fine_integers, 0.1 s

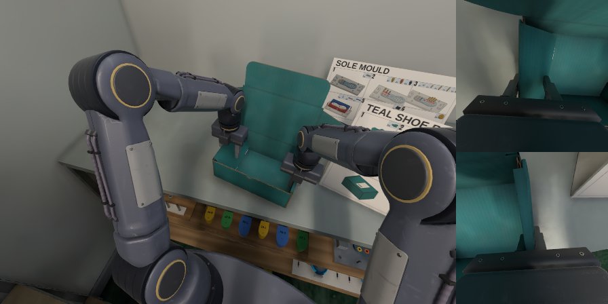R 455 -36 28, 0 0 -100, -9 -100 0, 9. L 478 204 66, 0 -2 -100, -9 -100 2, 47. Base. Head 23 50. Camera 43 30 631, 59 25 -77, 39 -92 0
45547,-3599,2778,31367,-1458,20,922,47786,20446,6619,31140,-1420,-40,4734,0,0,0,3967,8806

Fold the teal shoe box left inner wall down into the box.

45551,-3546,2414,31369,-1471,-2,536,47834,21087,5343,31331,-1428,-50,734,0,-3,1,3958,8794
